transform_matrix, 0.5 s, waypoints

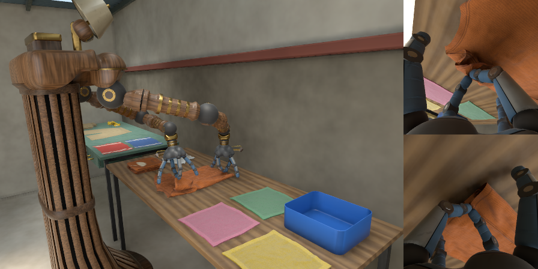R 787 -225 29, 0 0 -100, -100 1 0, 0, tips 0 -11 176, 116 0 177, 2 4 171, -125 0 174. L 424 -220 85, -6 -31 -95, 19 93 -31, 0, tips 0 10 176, 115 0 177, 0 -9 175, -116 0 177. Base. Camera -379 -1419 649, 62 75 -22, 77 -64 -4
right matrix: -0.014 -1.000 -0.003 0.787 -1.000 0.014 -0.001 -0.225 0.001 0.003 -1.000 0.029; gripper: 0.000; thumb: 0.000 -0.011 0.176; index: 0.116 0.000 0.177; middle: 0.002 0.004 0.171; ring: -0.125 0.000 0.174
left matrix: -0.979 0.194 -0.064 0.424 0.205 0.929 -0.308 -0.220 0.000 -0.314 -0.949 0.085; gripper: 0.000; thumb: 0.000 0.010 0.176; index: 0.115 0.000 0.177; middle: 0.000 -0.009 0.175; ring: -0.116 0.000 0.177
base: 0.000 0.000 0.000

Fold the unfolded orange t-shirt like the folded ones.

right matrix: -0.015 -1.000 -0.004 0.787 -1.000 0.015 0.000 -0.234 0.001 0.004 -1.000 0.046; thumb: 0.000 0.003 0.167; index: 0.115 0.000 0.177; middle: 0.000 -0.010 0.162; ring: -0.129 0.000 0.170
left matrix: -0.985 0.167 -0.047 0.428 0.173 0.947 -0.271 -0.241 0.000 -0.275 -0.961 0.106; thumb: 0.000 -0.003 0.167; index: 0.116 0.000 0.176; middle: 0.000 0.012 0.161; ring: -0.115 0.000 0.177
